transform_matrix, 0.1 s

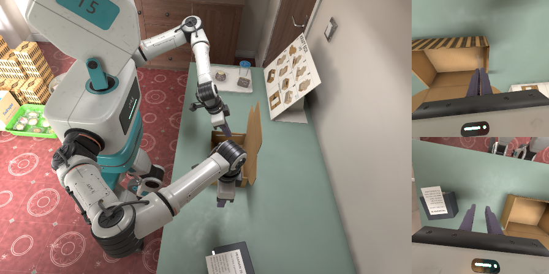R 482 -240 163, 0 0 -100, -3 100 0, 30. L 506 93 102, 40 5 -91, -11 99 0, 4. Base. Camera 418 -590 927, -1 62 -78, 100 8 5
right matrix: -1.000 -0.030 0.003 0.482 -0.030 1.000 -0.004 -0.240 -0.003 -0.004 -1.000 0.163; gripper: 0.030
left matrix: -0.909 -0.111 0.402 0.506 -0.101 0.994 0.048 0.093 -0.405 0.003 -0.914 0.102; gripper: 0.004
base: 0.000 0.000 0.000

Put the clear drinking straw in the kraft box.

right matrix: -1.000 -0.030 0.003 0.482 -0.030 1.000 -0.003 -0.241 -0.003 -0.003 -1.000 0.163
left matrix: -0.914 -0.023 0.404 0.507 -0.020 1.000 0.012 0.087 -0.405 0.002 -0.914 0.057; gripper: 0.000
